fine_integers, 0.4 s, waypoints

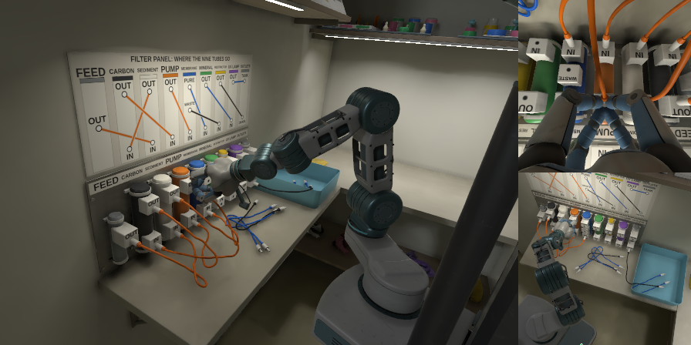R 595 212 1057, 81 24 -53, 14 80 58, 5, tips 0 -16 154, 15 0 155, 0 8 152, -8 0 152. Base. Camera -102 664 1472, 64 -65 -40, -68 -72 8
59528,21163,105662,5036,21385,6058,506,0,-1577,15449,1456,0,15493,0,829,15202,-771,0,15158,0,0,0

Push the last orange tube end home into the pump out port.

60999,21462,105898,5222,21941,5857,0,0,1517,13133,-2910,0,11365,0,-2871,11601,2828,0,11658,15,0,-2
